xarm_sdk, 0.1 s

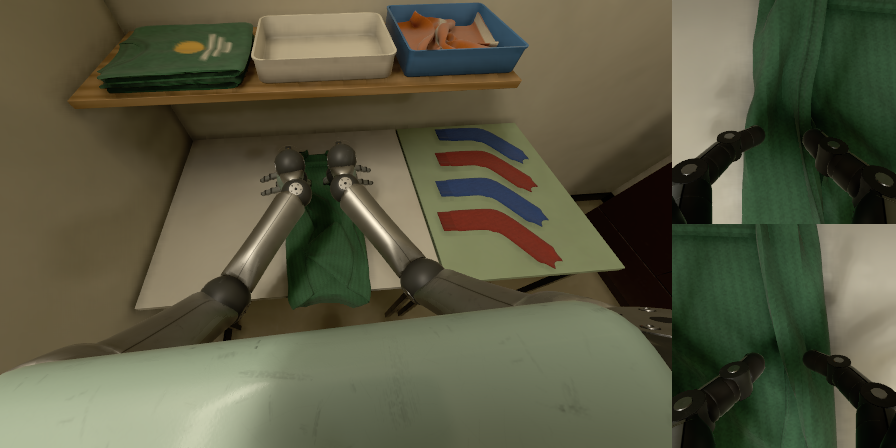R 670 -85 828, 46 -6 -89, 3 -100 8, 29, tips 0 -24 145, 23 102 129, 0 23 146, -23 103 129. L 666 81 827, 46 9 -88, 1 -100 -9, 29, tips 0 24 145, 23 -102 129, 0 -23 147, -23 -102 129. Base. Head -6 59. Camera 117 -8 1459, 52 -6 -85, -11 -99 0
right.set_servo_cartesian([669.9, -84.9, 827.7, 174.8, -27.0, 4.0])
right.set_gripper_position(197)
right.move_thumb(0.0, -24.3, 144.9)
right.move_index(23.0, 102.3, 129.4)
right.move_middle(0.0, 22.6, 146.5)
right.move_ring(-23.0, 102.8, 129.0)
left.set_servo_cartesian([666.0, 80.8, 827.4, -174.1, -27.2, -2.0])
left.set_gripper_position(198)
left.move_thumb(0.0, 24.4, 145.2)
left.move_index(23.0, -102.5, 128.9)
left.move_middle(0.0, -22.7, 146.6)
left.move_ring(-23.0, -102.3, 129.4)
base.move(0.0, 0.0, 0.0)
head.move(-6.3, 58.8)

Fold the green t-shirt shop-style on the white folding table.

right.set_servo_cartesian([672.5, -85.2, 825.5, 174.8, -26.7, 4.0])
right.set_gripper_position(202)
right.move_thumb(0.0, -25.2, 144.8)
right.move_index(23.0, 102.2, 129.5)
right.move_middle(0.0, 23.4, 146.2)
right.move_ring(-23.0, 102.8, 129.1)
left.set_servo_cartesian([668.6, 80.6, 825.3, -174.1, -26.9, -1.9])
left.set_gripper_position(200)
left.move_thumb(0.0, 24.8, 145.3)
left.move_index(23.0, -102.5, 128.8)
left.move_middle(0.0, -22.5, 147.2)
left.move_ring(-23.0, -102.2, 129.4)
base.move(25.9, 2.1, 0.0)
